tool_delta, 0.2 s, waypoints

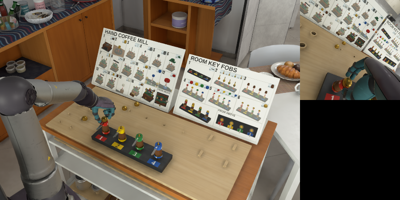R -209 836 957, 0 100 -2, 70 1 71, 29, tips 15 25 124, 23 68 126, 6 69 125, -10 40 64, -21 40 58. Base. Camera 1783, -1 61 79, 100 1 0

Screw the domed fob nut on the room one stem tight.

R500501500499500465499t499500500i500500500m500500500r500500502l500499501 B500500500
